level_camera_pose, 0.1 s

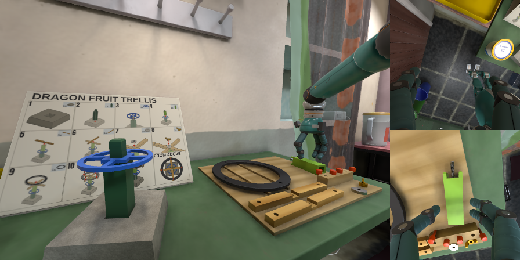R 454 159 562, -1 100 0, 99 1 16, 54, tips 0 -36 145, 12 35 147, -12 35 147. L -535 -199 -104, 0 100 0, 76 0 64, 126, tips 0 75 145, 12 -74 147, -12 -74 147. Base. Head -40 6. Camera 229, 0 10 99, 100 0 0
R614540391499600500599501516054t500500500i500500500m500500500 L366450224500600500576500564126t500500500i500500500m500500500 B500500500 E500500

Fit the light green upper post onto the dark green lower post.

R614540391499600500599501515054
